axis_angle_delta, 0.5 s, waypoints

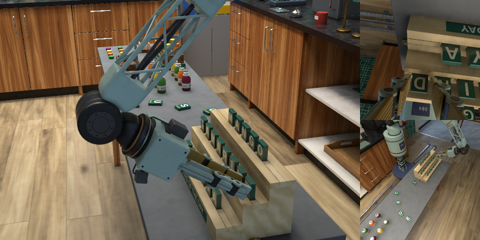R 732 54 129, -83 -1 -56, 0 -100 1, 40. Camera 1034 858 642, -20 -90 -39, -97 23 -2

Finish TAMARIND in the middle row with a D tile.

position: 4.9 0.0 6.9; rotation: -0.46 0.79 -0.40 0.1
